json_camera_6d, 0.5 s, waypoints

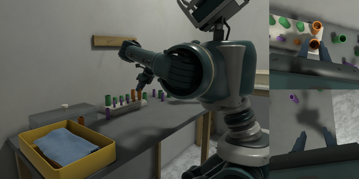R 349 -88 1216, -16 92 36, 69 -16 71, 47. L 31 -3 1183, -39 74 54, 68 -16 71, 27. Base. Camera 345, -2 -98 -20
{"right": {"position": [0.349, -0.088, 1.216], "rotation": [-0.710, -0.356, 0.607, 0.686, -0.160, 0.709], "gripper": 0.047}, "left": {"position": [0.031, -0.003, 1.183], "rotation": [-0.616, -0.653, 0.441, 0.682, -0.162, 0.713], "gripper": 0.027}, "base": [0.000, 0.000, 0.000]}

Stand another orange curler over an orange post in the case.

{"right": {"position": [0.349, -0.088, 1.216], "rotation": [-0.710, -0.356, 0.607, 0.686, -0.160, 0.709], "gripper": 0.047}, "left": {"position": [0.032, 0.008, 1.185], "rotation": [-0.616, -0.653, 0.441, 0.682, -0.162, 0.713], "gripper": 0.023}, "base": [0.000, 0.000, 0.000]}
